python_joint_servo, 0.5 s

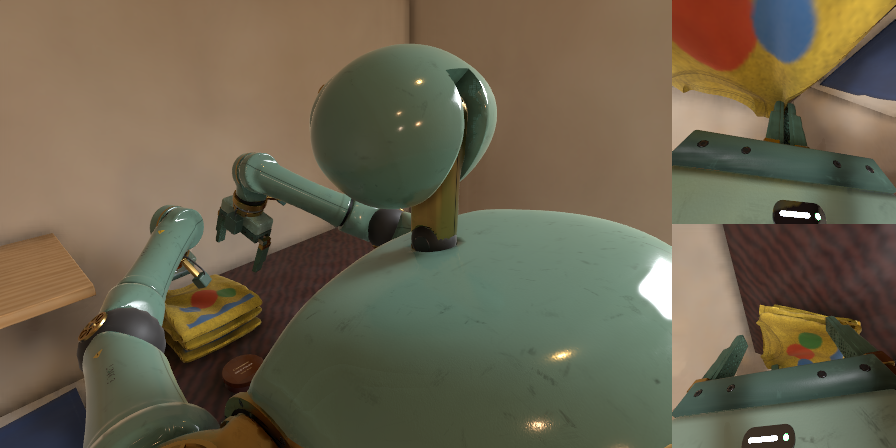R joints 87 16 -51 75 92 -121 -17, 666 -114 143, 43 9 -90, -88 -19 -44, 110. L joints 89 -4 -60 45 63 -103 84, 728 63 81, 52 19 -83, -23 97 7, 4. Torso joints 273. Base. Camera -72 265 487, 69 -64 -35, -70 -72 -6
right.servo_j([1.518, 0.280, -0.888, 1.312, 1.607, -2.113, -0.301])
right.gripper.move(0.110)
left.servo_j([1.556, -0.066, -1.049, 0.780, 1.093, -1.801, 1.468])
left.gripper.move(0.004)
torso.move(0.273)
base.move(0.000, 0.000, 0.000)

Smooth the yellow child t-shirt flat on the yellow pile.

left.servo_j([1.538, -0.031, -1.033, 0.840, 1.104, -1.807, 1.485])
left.gripper.move(0.005)
